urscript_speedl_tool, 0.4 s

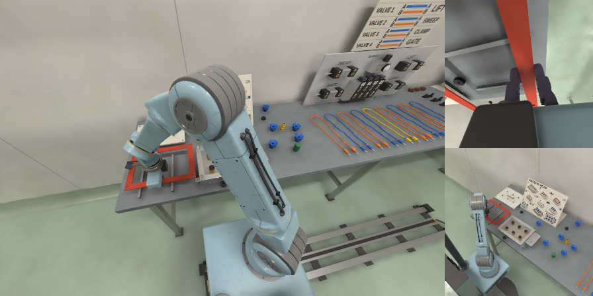R -252 537 312, -1 100 0, 21 0 -98, 23. Base. Camera 624, 0 75 66, 100 0 0

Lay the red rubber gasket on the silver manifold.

speedl(in_tool([0.189, 0.000, -0.032, 0.00, 0.00, 0.00]), a=5)
rq_move(208)
set_base([0.000, 0.000, 0.000])
